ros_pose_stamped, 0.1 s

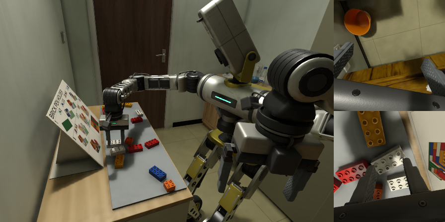R 465 -232 872, 0 0 -100, 90 -43 0, 43. L 400 300 1075, 0 0 -100, -75 66 0, 110. Base. Camera 677 380 1331, -55 -71 -43, -81 59 6
right_pose: {position: {x: 0.4649, y: -0.2316, z: 0.8717}, orientation: {x: 0.845, y: 0.535, z: 0.001, w: 0.001}}
right_gripper: {position: 0.0433}
left_pose: {position: {x: 0.3997, y: 0.2996, z: 1.0755}, orientation: {x: 0.409, y: -0.912, z: -0.001, w: 0.002}}
left_gripper: {position: 0.1100}
base: {forward: 0.0000, left: 0.0000, turn_left: 0.000}

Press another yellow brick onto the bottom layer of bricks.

right_pose: {position: {x: 0.4727, y: -0.1918, z: 0.8632}, orientation: {x: 0.852, y: 0.524, z: 0.001, w: 0.001}}
left_pose: {position: {x: 0.3995, y: 0.2995, z: 1.0753}, orientation: {x: 0.409, y: -0.912, z: -0.001, w: 0.002}}
